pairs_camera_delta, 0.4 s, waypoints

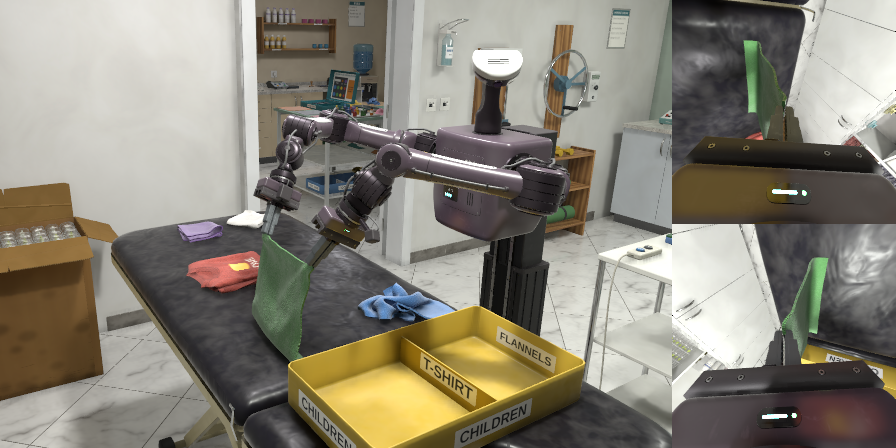R -172 15 1523, -25 93 -27, 78 36 51, 3. L -50 79 1325, -60 74 29, -71 -32 -63, 3. Base. Camera 1576, 2 -95 -31

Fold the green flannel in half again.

R: position x=+46 y=+38 z=+40 rotation rx=+3.4 ry=+1.2 rz=-5.1 grip=-3 | L: position x=+46 y=+38 z=+42 rotation rx=+3.4 ry=+1.9 rz=-5.7 grip=-3 | base forward=+0 left=+0 turn_left=+0.0
